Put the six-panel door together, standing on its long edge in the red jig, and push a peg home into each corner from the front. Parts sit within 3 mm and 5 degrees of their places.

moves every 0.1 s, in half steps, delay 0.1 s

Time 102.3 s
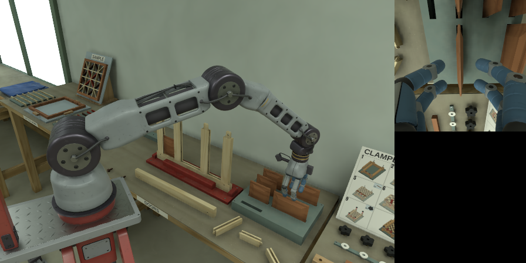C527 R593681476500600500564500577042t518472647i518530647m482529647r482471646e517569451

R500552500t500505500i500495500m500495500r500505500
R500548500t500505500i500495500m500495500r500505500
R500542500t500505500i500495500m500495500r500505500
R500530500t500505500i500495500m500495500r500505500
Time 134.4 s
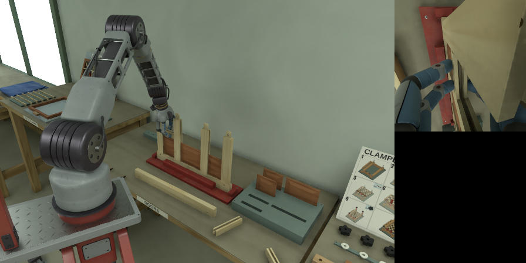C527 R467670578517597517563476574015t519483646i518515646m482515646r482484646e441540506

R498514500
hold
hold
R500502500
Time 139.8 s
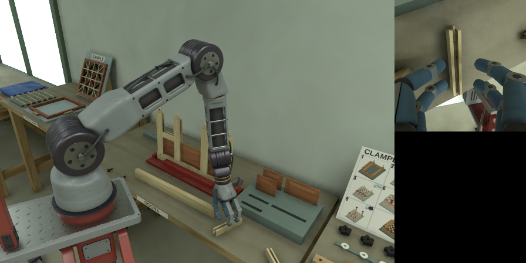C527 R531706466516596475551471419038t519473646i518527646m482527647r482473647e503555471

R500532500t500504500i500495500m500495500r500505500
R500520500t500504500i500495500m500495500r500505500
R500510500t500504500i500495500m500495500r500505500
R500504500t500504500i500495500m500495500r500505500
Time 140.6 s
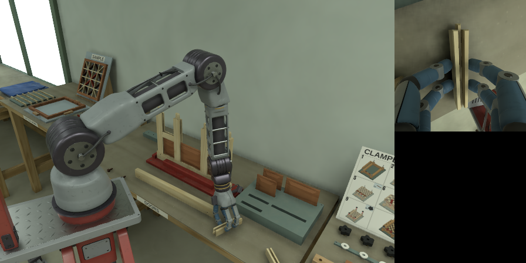C527 R531712466516596475551471419019t519482646i518517647m482517647r482482647e504559472

Rt500503498i500493497m500492497r500509497
Rt500508496i500487494m500486494r500515494
R500494500t500511496i500484494m500483493r500518493
R500464502i500486495
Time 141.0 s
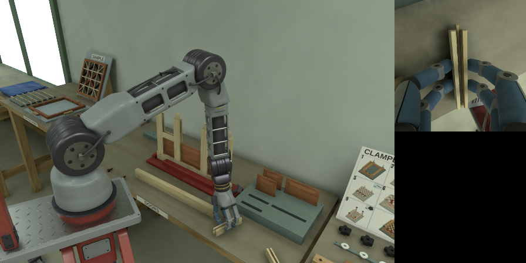C527 R531712466516596475551471419016t519483646i518515645m482515646r482484647e504559471

R498430506500496500500
R489408521500484504500
R477406541500472506500
R468414560497460508500
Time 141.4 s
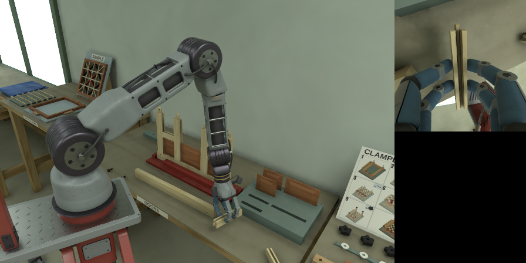C527 R530697469516596476557471423015t519483646i518514645m482515646r482484647e496544470

R461424574497450508500
R457430579497444508500
R457430579497444508500
R457432579497446508500
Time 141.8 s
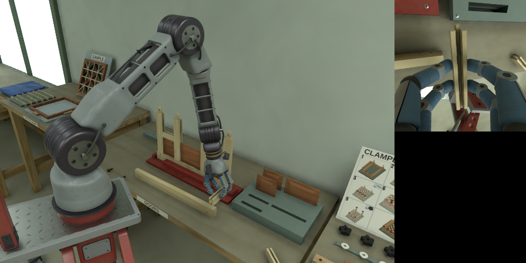C527 R521681485519596481582474450015t519483646i518514645m482515646r482484647e482531475

R457432579499446508500
R458430581500444506500
R458430581500444506500
R459430579498446506500
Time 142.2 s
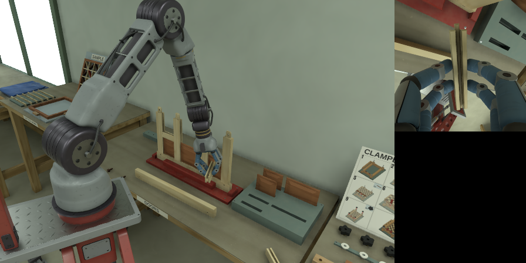C527 R512666502521597489596477487015t519483646i518514645m482515646r482484647e468521476

R459430579500448504500
R459430579500448504500
R459432579502446506500
R459432579502446506500
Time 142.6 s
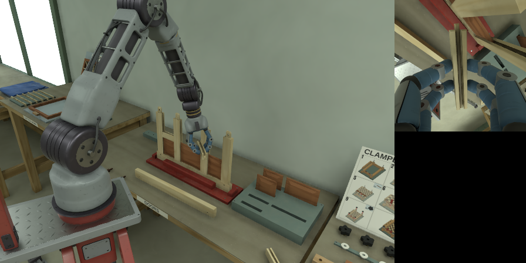C527 R505653517521598495596480520015t519483646i518514645m482515646r482484647e459515475

R459430579504448506500
R459430579504448506500
R461432580506448506500
R468440582508450507500
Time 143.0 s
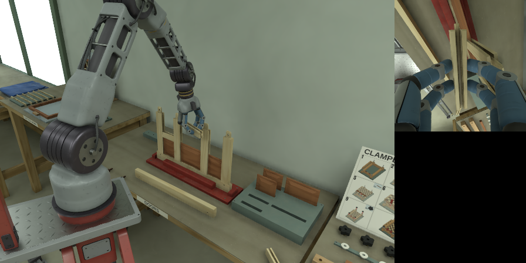C527 R496638534517598505582483554015t519483646i518514645m482515646r482484647e451510473

R480452583508456505500
R505480571506472502500
R523506552
R522514526t500511496i500488496m500486495r500518493
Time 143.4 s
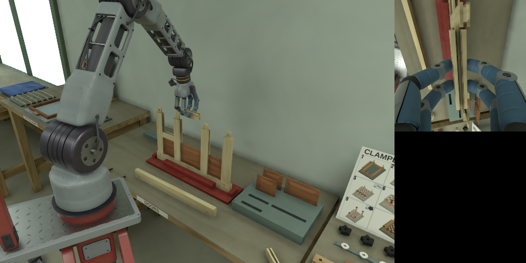C527 R493629553512598514563482576015t519483646i518514645m482515646r482484647e450513477

R507506509
R500500500500500500500
hold
hold
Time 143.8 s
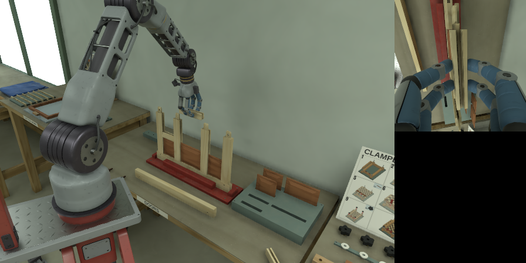C527 R494630555511598514563482576015t519484646i518515646m482516646r482484646e451514478

R502516500500502502500
R502532500502504502500
R502542500
R500540498
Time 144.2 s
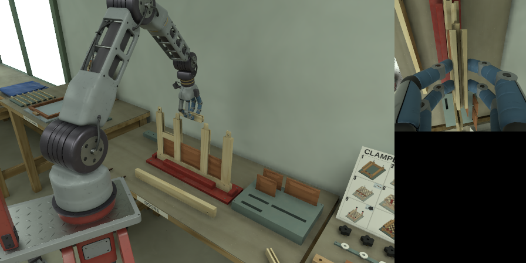C527 R495635555511598514564482575015t519484646i518515646m482516646r482484646e453516480

R500536500
R500530500
R500528500
R500526500
